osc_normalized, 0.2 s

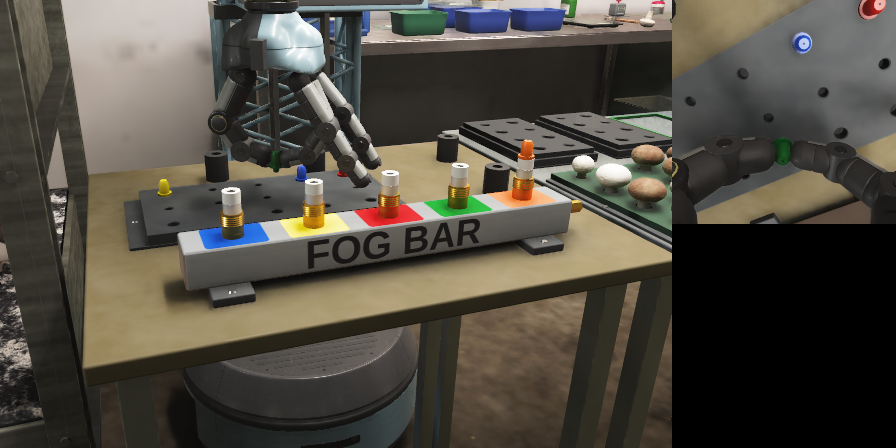R 659 -167 63, 1 0 -100, 44 90 0, 9, tips 0 -18 158, 30 111 168, 0 14 160, -30 107 171. Camera 1384 -299 293, -89 25 -39, 27 96 0

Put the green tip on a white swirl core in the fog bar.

[0.142, 0.151, 0.161, -0.015, -0.005, -0.015, 1.00, 0.000, 0.000, 0.000, 0.000, -0.022, 0.013, 0.000, 0.000, 0.000, 0.000, -0.003, 0.006]
